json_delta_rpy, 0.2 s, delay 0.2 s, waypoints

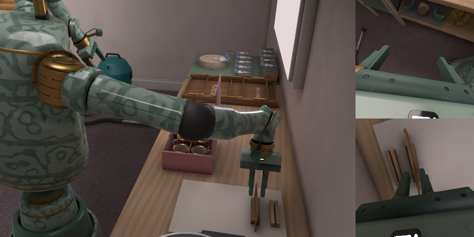R 542 -418 75, -17 -21 -96, -79 62 0, 22. L 343 442 227, 52 2 -85, -43 -85 -29, 110. Base. Camera -33 -1029 726, 41 79 -46, 89 -46 0

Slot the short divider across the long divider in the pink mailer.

{"right": {"position": {"x": -0.2, "y": 0.0, "z": 0.3}, "rotation": {"roll": 0.0, "pitch": -0.2, "yaw": 0.0}, "grip": 0.00}, "left": {"position": {"x": -0.1, "y": 0.5, "z": 0.3}, "rotation": {"roll": -0.1, "pitch": 0.5, "yaw": 0.0}}}
